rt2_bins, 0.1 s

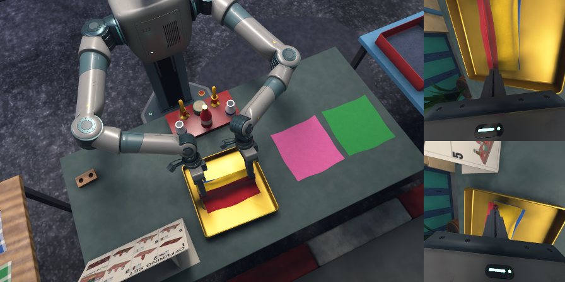R 759 -105 88, 49 -3 -87, -87 6 -49, 2. L 773 109 88, 49 -3 -87, -87 5 -49, 2. Base. Camera 1053 -141 1274, -38 13 -92, 41 91 -4

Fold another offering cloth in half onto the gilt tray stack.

0 124 129 123 128 126 128 249 123 129 124 127 126 128 249 128 128 128
